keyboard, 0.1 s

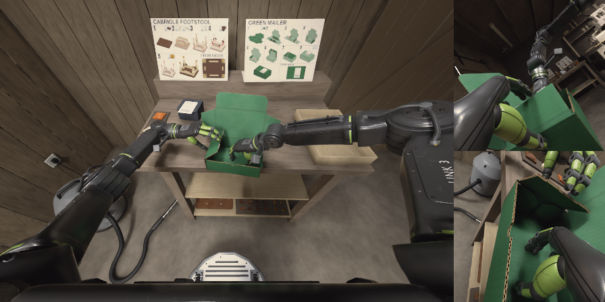R 61 532 407, 0 100 2, -85 -1 53, 54, tips 15 13 124, 24 82 126, 6 82 125, -10 40 66, -21 39 60. L -63 449 435, 79 60 -11, -59 80 10, 77, tips 15 0 126, 23 -92 126, 6 -92 126, -10 -41 63, -21 -39 57. Base. Head 0 49. Camera 1410, 0 75 66, 100 0 0

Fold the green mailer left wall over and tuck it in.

R> x15 index 0 2 0 L> a1 f2 x4
